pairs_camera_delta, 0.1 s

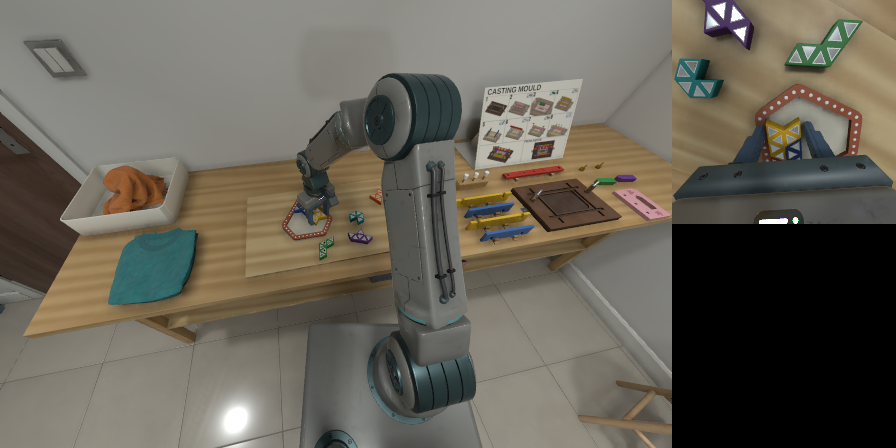R -58 -26 800, 1 62 79, -75 52 -40, 55. Camera 652, 0 -61 -79

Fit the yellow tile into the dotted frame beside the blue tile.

position x=+0 y=+0 z=+0 rotation rx=+0.0 ry=+0.1 rz=-0.1 grip=+6
